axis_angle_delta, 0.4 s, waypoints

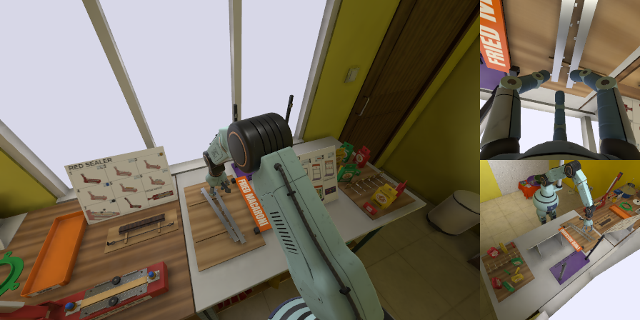R 612 92 901, 21 0 -98, 19 98 5, 37, tips 0 -27 146, 23 14 147, -23 13 146. Base. Camera 47 180 1578, 70 -26 -66, -35 -94 0

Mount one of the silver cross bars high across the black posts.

position: -5.0 2.4 -3.5; rotation: -0.11 0.41 0.91 26.0; gripper: 3.8; index: 0.0 0.0 0.0; middle: 0.0 -0.1 -0.1
